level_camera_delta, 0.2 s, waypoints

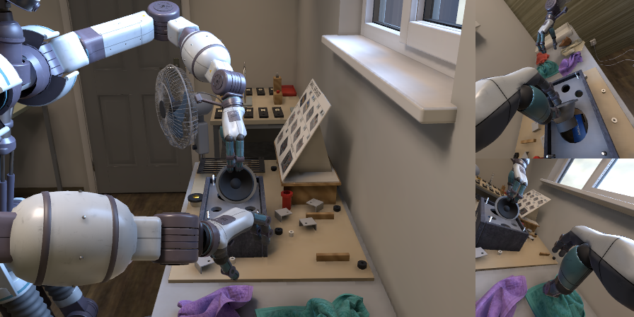R 6 551 836, 32 89 34, 60 -46 65, 81, tips 21 7 153, 34 109 155, 9 108 155. L -27 515 1265, 2 100 -2, -23 2 97, 6, tips 21 -46 153, 34 -71 155, 10 -73 155. Base. Camera 1588, -1 37 93, 100 3 0

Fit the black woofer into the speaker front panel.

R500501500t500500500i500500500m500501500 L497507509489500498494t502484494i499505498m500505498 B500500500
